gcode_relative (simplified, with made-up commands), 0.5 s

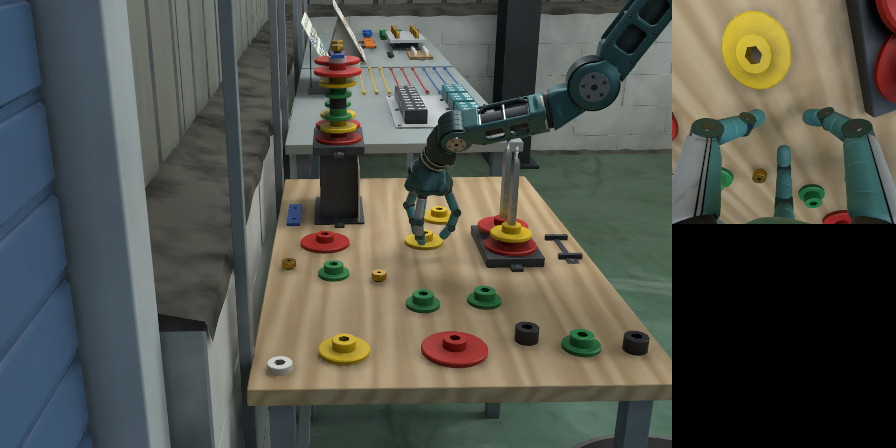R 551 -34 58, 0 0 -100, -76 65 0, 51, tips 0 -34 153, 29 17 153, -29 17 152. Base. Camera 351 1512 650, 23 -91 -35, -97 -25 -1

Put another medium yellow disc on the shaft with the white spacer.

G91 G1 X-0.1 Y-1.5 Z-0.7 A0.0 B0.0 C0.0 S51.1
M100 (base) 19.4 -1.0 -6.4
